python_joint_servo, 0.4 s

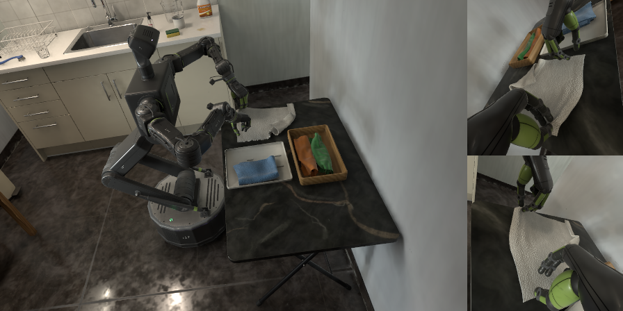R joints 86 55 -90 125 69 -55 28, 417 -109 49, 1 0 -100, 67 74 1, 24, tips 15 27 125, 24 64 125, 6 68 126, -10 40 63, -20 38 57. L joints 88 52 -91 126 67 -57 36, 415 96 55, 0 1 -100, -71 70 0, 0, tips 16 -41 122, 24 -56 125, 6 -57 125, -10 -43 56, -22 -42 51. Torso joints 256. Base. Camera 527 -1379 1029, -10 74 -66, 99 0 -15
right.servo_j([1.494, 0.955, -1.569, 2.184, 1.203, -0.954, 0.494])
right.gripper.move(0.024)
right.move_thumb(0.015, 0.027, 0.125)
right.move_index(0.024, 0.064, 0.125)
right.move_middle(0.006, 0.068, 0.126)
right.move_ring(-0.010, 0.040, 0.063)
right.move_little(-0.020, 0.038, 0.057)
left.servo_j([1.538, 0.900, -1.597, 2.197, 1.161, -0.997, 0.628])
left.gripper.move(0.000)
left.move_thumb(0.016, -0.041, 0.122)
left.move_index(0.024, -0.056, 0.125)
left.move_middle(0.006, -0.057, 0.125)
left.move_ring(-0.010, -0.043, 0.056)
left.move_little(-0.022, -0.042, 0.051)
torso.move(0.256)
base.move(0.000, 0.000, 0.000)

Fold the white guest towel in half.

right.servo_j([1.470, 0.948, -1.579, 2.190, 1.161, -0.945, 0.517])
right.gripper.move(0.030)
right.move_thumb(0.015, 0.025, 0.124)
right.move_index(0.024, 0.070, 0.125)
right.move_middle(0.006, 0.070, 0.126)
right.move_ring(-0.010, 0.040, 0.066)
right.move_little(-0.021, 0.038, 0.058)
left.move_thumb(0.016, -0.050, 0.119)
left.move_index(0.023, -0.051, 0.123)
left.move_middle(0.006, -0.052, 0.122)
